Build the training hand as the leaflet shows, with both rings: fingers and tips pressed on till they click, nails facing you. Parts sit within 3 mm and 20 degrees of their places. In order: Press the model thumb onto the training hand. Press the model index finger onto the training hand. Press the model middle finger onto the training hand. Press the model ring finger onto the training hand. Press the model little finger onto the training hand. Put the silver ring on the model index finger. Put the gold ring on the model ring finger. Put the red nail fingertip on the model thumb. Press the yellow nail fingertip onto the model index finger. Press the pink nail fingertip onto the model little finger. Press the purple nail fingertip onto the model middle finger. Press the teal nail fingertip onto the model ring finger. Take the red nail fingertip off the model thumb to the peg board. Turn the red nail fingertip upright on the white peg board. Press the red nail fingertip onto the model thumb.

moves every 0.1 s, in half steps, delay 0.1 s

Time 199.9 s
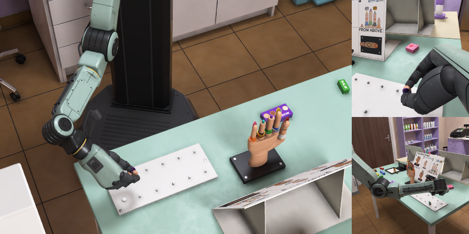C552 R471865477557577529545500411003t519540648i521571650m508554576r487551568e443826570

R565454518500506500500
R571452520500508500500
R579450523502510498500
R585448523502512498500
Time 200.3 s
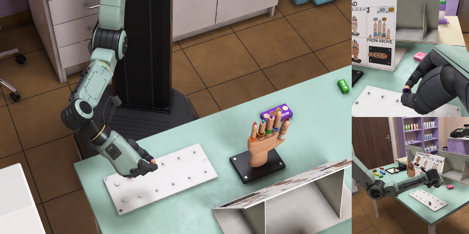C552 R487853482558577525539500408003t519540648i521571650m508554576r487551568e452832577

R587448523500512498500
R587450523500512498500
R587452525500512498500
R587452525500510498500
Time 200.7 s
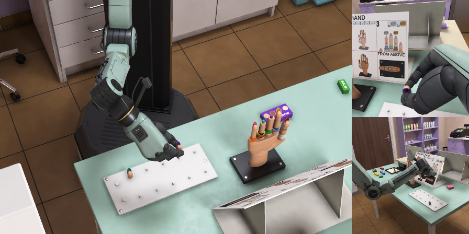C552 R507842487561577519530500405003t519540648i521571650m508554576r487551568e460835583

R589454525500510500500
R589454523500512500500
R589458523500512498500
R587460523500510498500
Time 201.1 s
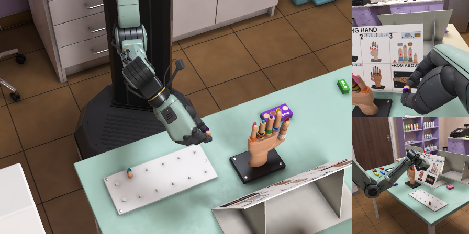C552 R527832492563577514521500402003t519540648i521571650m508554576r487551568e468835585

R583462523500510498500
R579464523500510500500
R573468520500510500500
R567474518498508500500
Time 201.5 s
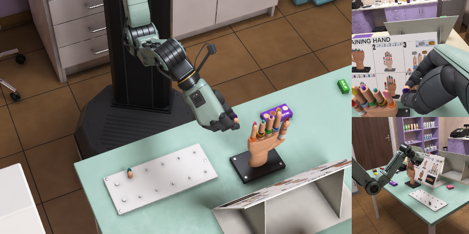C552 R545823497564577509513500401003t519540648i521571650m508554576r487551568e477834585

R563478518498506498500
R557482515500504498500
R551488513500502500500
R545494513t503511497
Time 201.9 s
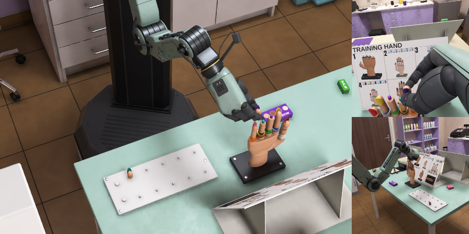C552 R558819500564576506509500400003t519540648i521571650m508554576r487551568e483833585

R537500510
R530510508
R516518505
R504518502
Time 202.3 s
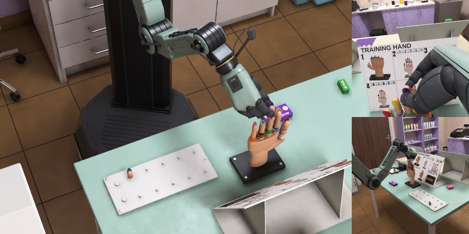C552 R566819502564577505508500400003t520540648i521571650m508554576r487551568e487832585

R498512500
R498504500
R500500500500502500500
hold
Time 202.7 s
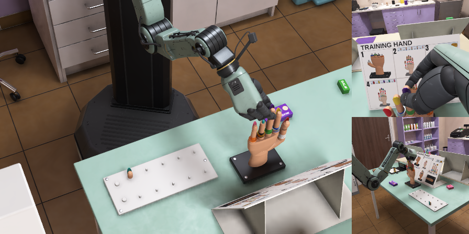C552 R567822502564576505508500400003t520540648i521571650m508554576r487551568e486833587

hold
Rt502514496i502487495
R500500502t502515496i502486495
R502502502t502515495i502485495
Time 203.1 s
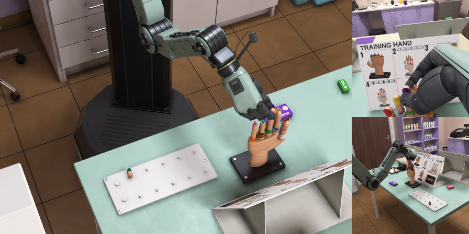C552 R567822502564576505508500400003t520540648i521571650m508554576r487551568e486833587

R502506500
R500508500
R498508500
R498510500
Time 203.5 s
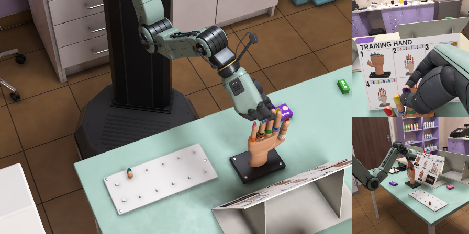C552 R567823502564576505508500400003t520541648i521571650m508554576r487551568e486833588

R500510500
hold
R502508500
hold
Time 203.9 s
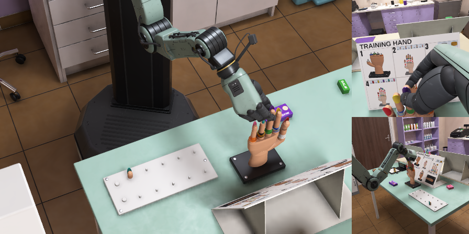C552 R567824502565576504508499400003t521541648i521571650m508554576r487551568e486833588

R500506500
Rt501517494i503482493
R500508500t501522493i504477491
R500510500t501523492
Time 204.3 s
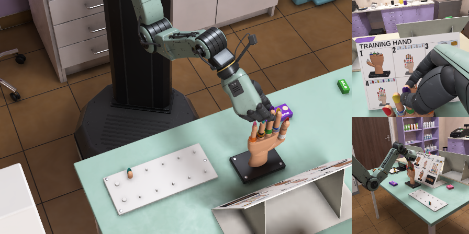C552 R567824502565576504508500400003t521541648i521571650m508554576r487551568e486833588

R500514500i504477491
R502518500
R502520500
R502522500
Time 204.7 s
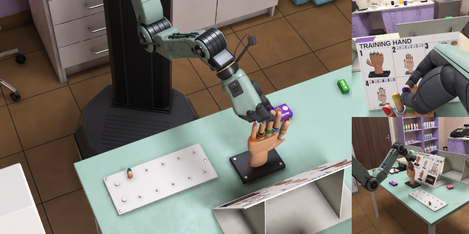C552 R567825502565576504508499400002t521541648i521571650m508554576r487551568e485834589

R502524500
R502520500
hold
hold
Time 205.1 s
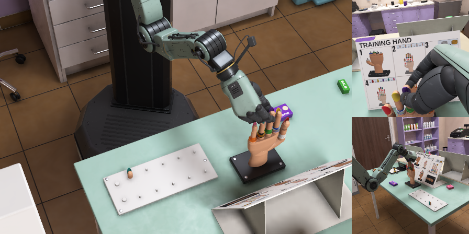C552 R567826502565576504508499400002t521541648i521571650m508554576r487551568e485834589

R502514500
R502508500
R502504500
R502500500
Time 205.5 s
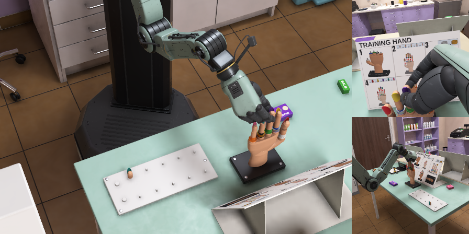C552 R567826502565576504507499400002t521541648i521571650m508554576r487551568e485834589

R500500500
R500498500
hold
hold
R500496500
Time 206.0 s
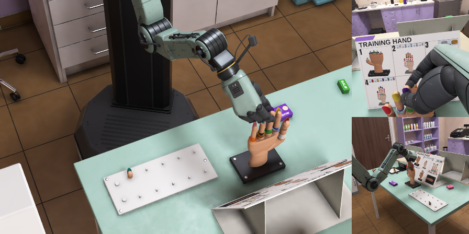C552 R567826502564576505507500400003t520541648i521571650m508554576r487551568e485834588

hold
R500496500
hold
hold
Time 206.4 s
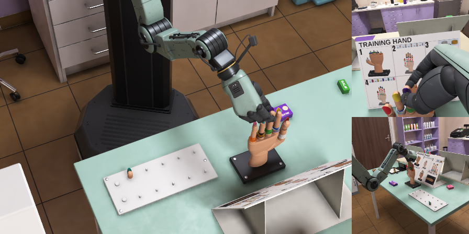C552 R567825502564577505507500400002t519541648i521571650m508554576r487551568e485834588

Rt501512497i502488496
Rt501500500i500499500
Rt500499500i500501500
hold
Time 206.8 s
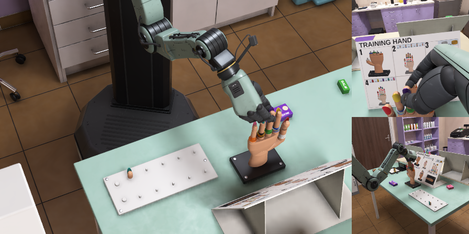C552 R567825502564576505508500400005t519539648i521572650m508554576r487551568e485834588

Rt501500500i500501500
Rt501500500
Rt501496500i499505500m500500501r500500501
Rt500494500i499506500m500500502r500498506
Rt500495500i499505500m500498508r500499506
R500500500t500498500m500499505r500499506
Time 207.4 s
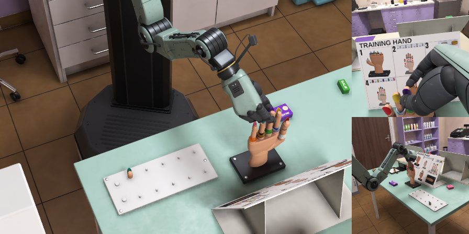C552 R567825502564576505508500400013t519534649i520578650m508554577r487550571e486834588

Rm500499508r500499506
Rm500500506r500499505
Rm500500506r500499504
hold
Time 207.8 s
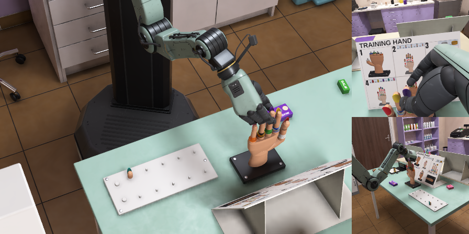C552 R567825502564576505508500400014t519533648i520580650m508552586r487549578e486833588

Rm500500502
hold
hold
R488490499i500499500
R474482497
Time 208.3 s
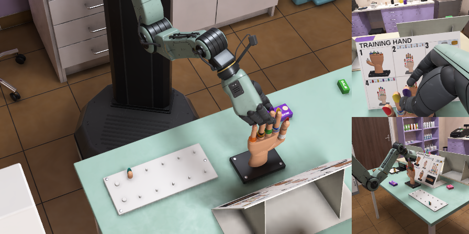C552 R567825502564576505508500400013t519533648i520580650m508552589r487549579e486833588

R460488496
R448500495
R436510492502498500500
R426516492
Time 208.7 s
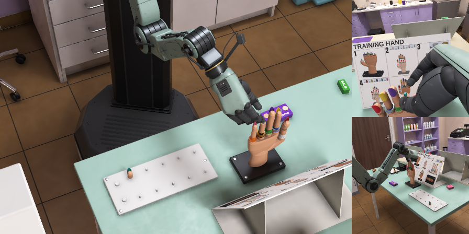C552 R555823501564576505508500400013t519533648i520579650m508552589r487549579e480835588

R418524489500498498500
R412526489500496498500
R406532489500496498500
R403536488500496498500
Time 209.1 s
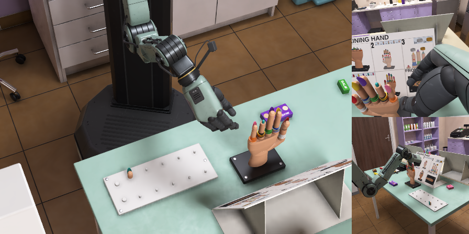C552 R538828499565576506510500401013t519533648i520579650m508552589r487549579e473837591

R403538488500496498500
R403540488502496498500
R404542489502496498500
R404544489500496498500
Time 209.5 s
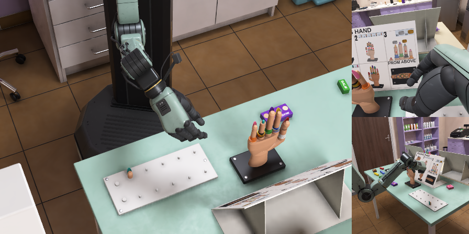C552 R514838496567574509514500401013t519533648i520579650m508552589r487549579e461840596

R405544487500496498500
R405544487500496498500
R406546489500496498500
R406546489502498498500
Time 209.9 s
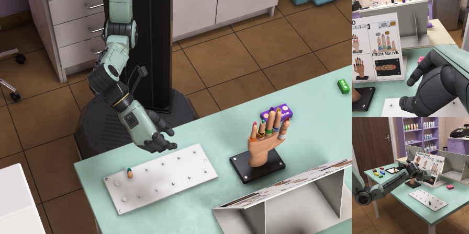C552 R492848494568572511517500401013t519533648i520579650m508552589r487549579e455840596

R411544487502498498500
R414544489500496498500
R420544489500496500500
R426542490500498500500
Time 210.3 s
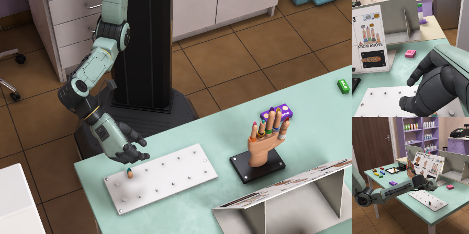C552 R475857492569571513519500402013t519533648i520579650m508552589r487549579e450839594

R434538490
R442538493500498500500
R448536493
R456534493
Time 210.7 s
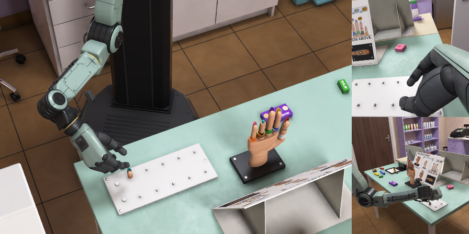C552 R461866490570570514521499402013t519533648i520579650m508552589r487549579e444837590

R468532492
R482530495
R492518498
hold
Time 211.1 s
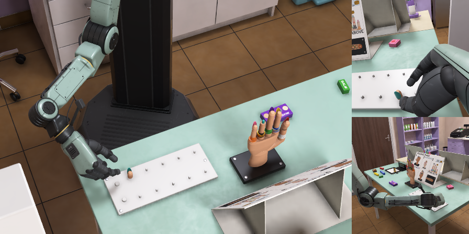C552 R455873488570570515521500402013t519533648i520579650m508552589r487549579e440835587

R500500500
hold
R502502500
R512512497
R522522493
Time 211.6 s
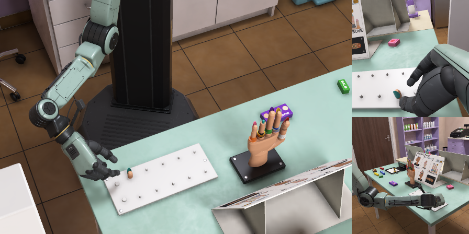C552 R455873488569571514521500402013t519533648i520579650m508552589r487549579e440835587

R528526494
R528526494
R526524497
R522520501
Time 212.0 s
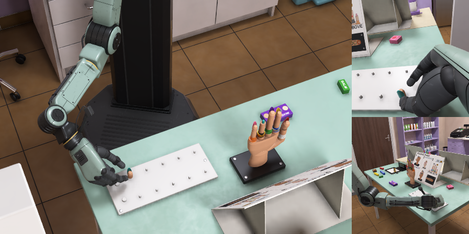C552 R462880487569571515521500402013t519533648i520579650m508552589r487549579e443836587

R518518503
R514514505
hold
R502502500
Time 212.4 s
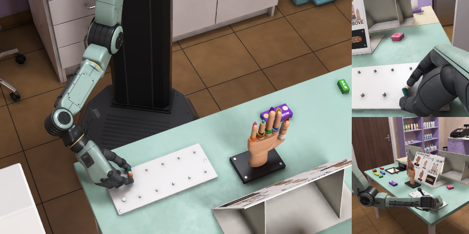C552 R465883487569571514521500402013t519533648i520579650m508552589r487549579e444836588

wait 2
Rt500501500i500497500
Rt500504500i501494500
Ri501494500
Rt500504500i501494500
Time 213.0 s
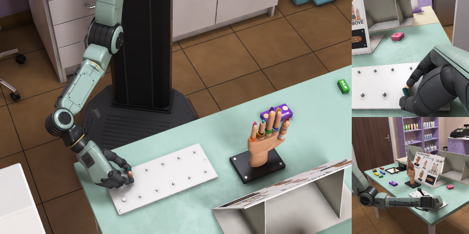C552 R465883487569571514521500402011t520534648i521576650m508552589r487549579e444836588

Rt500504500i501494500
Rt500504500i501494500
Rt500504500i500499499
Rt500503499i500495498
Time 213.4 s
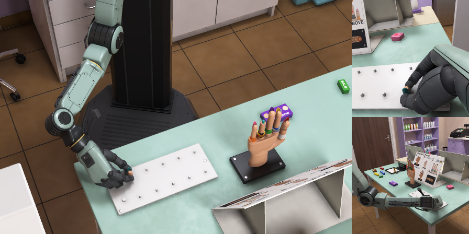C552 R465883487569571514521500402003t520539649i522570651m508552589r487549579e444836588

Rt501508497i501490496m500500497r500500497
Rt501511496i502485495m500500496
Ri502487496r500500496
R500496500t501511497m500500496r500500497
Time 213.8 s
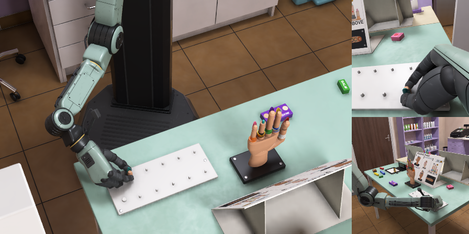C552 R465883487569571514521500402002t519539648i522569650m508552586r487549577e444836588

R498490500m500500496r500500497
R498484500m500500496r500500497
R500480500m500500496r500501497
R500474502
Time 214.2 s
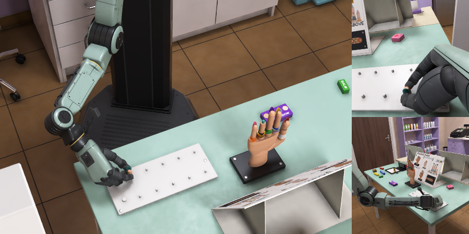C552 R465880487569571514521500402002t519539648i522569650m508552581r487549573e444837589

R500470502m500500496r500501497
R500470500
R500474500m500501497r500501497
R500484500
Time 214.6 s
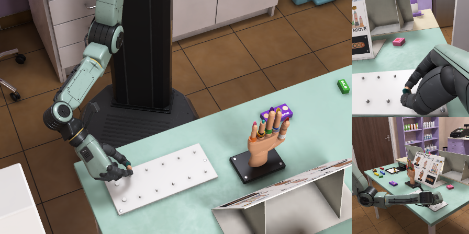C552 R465874487569571514520500402002t519539648i522569650m508552577r487550569e444837589

hold
Rm500501499r500501499
hold
R502498500
R508486500
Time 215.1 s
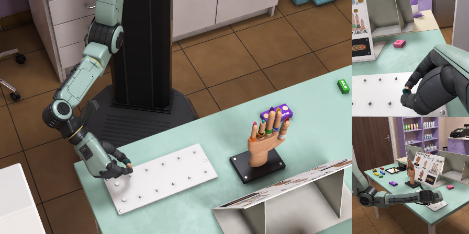C552 R465873487569571514521500402003t519539648i522569650m508554576r487551567e444837589

R516472501
R528464504
R538460506
R548458507
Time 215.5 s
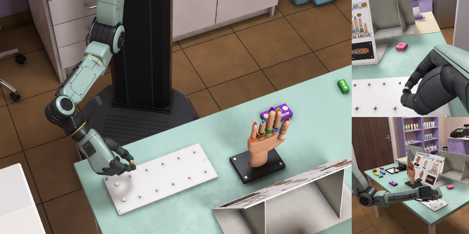C552 R469866488569571514521500402003t519539648i522569650m508554575r487551567e447838590

R560456507502502500500
R568452508
R576448510500502498500
R584446511500504498500
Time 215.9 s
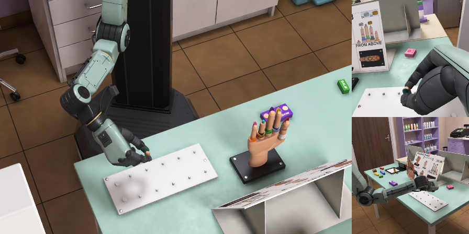C552 R483856490569571514519500402003t519539648i522569650m508554575r487551567e452839593

R588446511500504500500
R590448511500504500500
R592450511500504498500
R592450511
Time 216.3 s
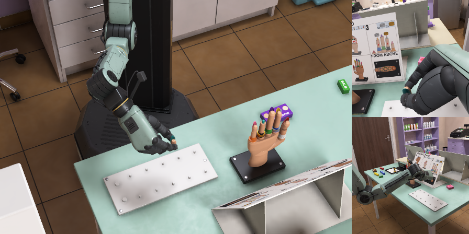C552 R501845492569571512516501401003t519539648i522569650m508554575r487551567e457840594

R593450513498504498500
R593454513
R592456511500504500500
R588458511500504500500
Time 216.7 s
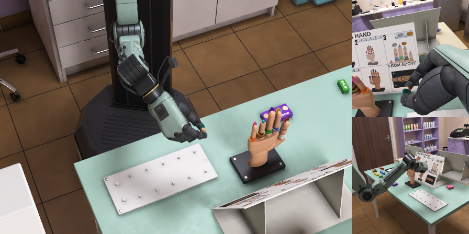C552 R524833495570571509513500401003t519539648i522569650m508554575r487551567e466839592

R584462511t503512497
R578466510500502498500
R572470510500504498500
R566476508
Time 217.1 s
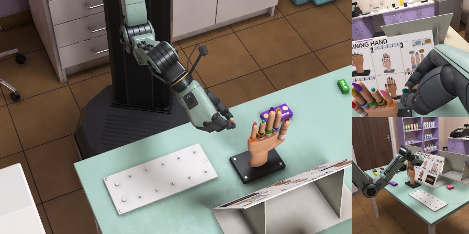C552 R543825497570571508510500401003t520539648i522569650m508554575r487551567e473837589

R562480508
R554488507
R548492507500502500500
R540500506
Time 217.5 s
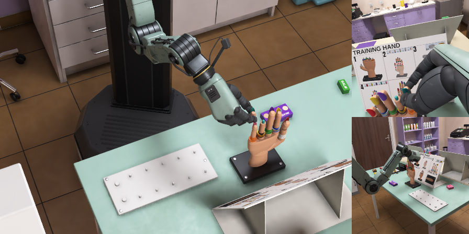C552 R556821499571571507510500400003t520539648i522569650m508554575r487551567e479834587

R532510504
R518516501
R504518500
R498512500
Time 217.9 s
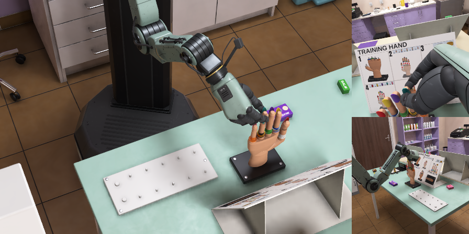C552 R562824499570571507509500400003t520539648i522569650m508554575r487551567e481835588

hold
hold
hold
R502502502t501515496i502485495
R502504502
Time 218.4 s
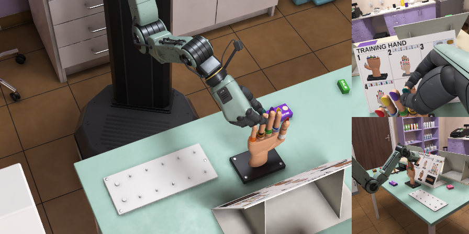C552 R561825499571571507509500400003t520539648i522569650m508554575r487551567e481835588

R500504502t502516495i503484494
R500506500
R500508500
R500508500
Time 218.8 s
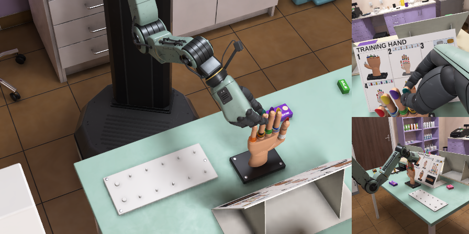C552 R562826499571571507509500400002t519540648i522569650m508554575r487551567e480835589

R500508500
R500510500
hold
R502508500
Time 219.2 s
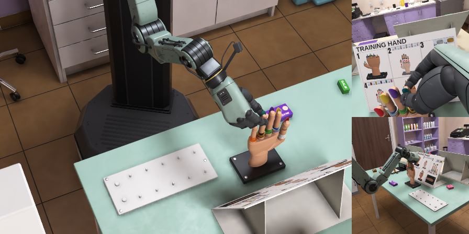C552 R562827499571570506509500400002t520540648i522569650m508554575r487551567e480836590

hold
hold
R500508500t502519494i503481493
R500510500t502523492i503477491
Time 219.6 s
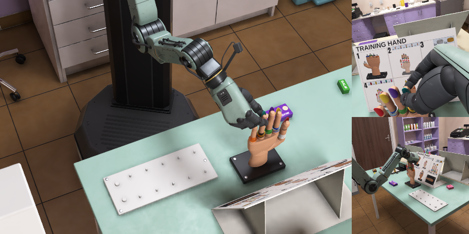C552 R562827499571570506509500400002t520540648i522568650m508554575r487551567e480836590

R500514500t502524491i503476490
R502518500
R502522500
R500524500
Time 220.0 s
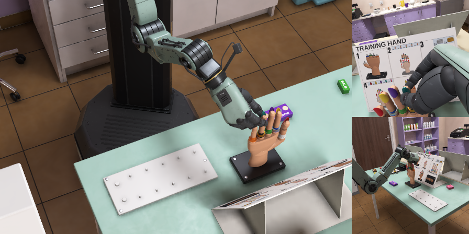C552 R562828499571570506509500400002t521540648i522568650m508554575r487551567e480836590

R500526500
R502520500
R502520500
hold
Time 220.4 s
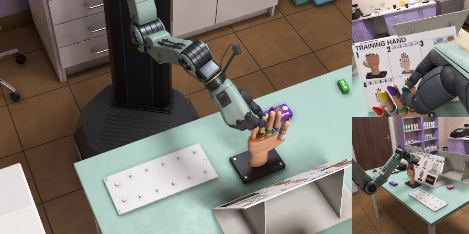C552 R561829499571570506509499400002t521540648i522568650m508554575r487551567e479836591

R502514500
R502508500
R502506500
R502502500
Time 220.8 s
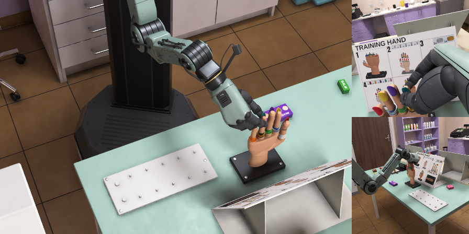C552 R562829499571570506509500400002t521540648i522568650m508554575r487551567e480836590

R502500500
R500498500
hold
hold
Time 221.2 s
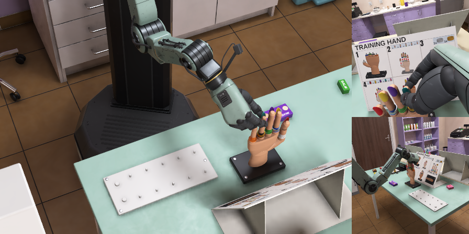C552 R562828499571571507509500400002t520540648i522569650m508554575r487551567e480836590

R500498500
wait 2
R500498500t501512497i502487496
Rt501500500i500499500
Rt500499500i500501500
hold
Rt500500499i500501499
Rt500499500
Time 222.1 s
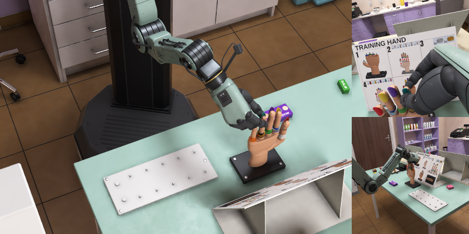C552 R562828499571571507509500400005t520538648i522571651m508554575r487551567e480836590

Rt500496500i499505500m500500501r500500501
Rt501493500i499509500m500500502r500498506
Rt500495500i499507500m500498508
Rt500499500m500499506r500499506
